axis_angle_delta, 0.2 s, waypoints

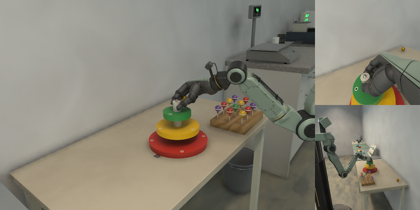R 534 421 176, 26 71 -65, 94 -34 0, 24, tips 19 34 149, 30 76 150, 8 78 150, -13 51 68. Camera -224 1068 547, 76 -55 -35, -60 -80 -6

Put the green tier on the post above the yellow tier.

position: 0.0 -0.1 -0.5; rotation: -0.26 0.30 -0.92 0.1; gripper: 0.9; thumb: 0.2 2.1 -0.6; index: -0.2 -1.1 -0.3; middle: 0.0 -1.0 -0.4; ring: 0.0 0.0 0.0
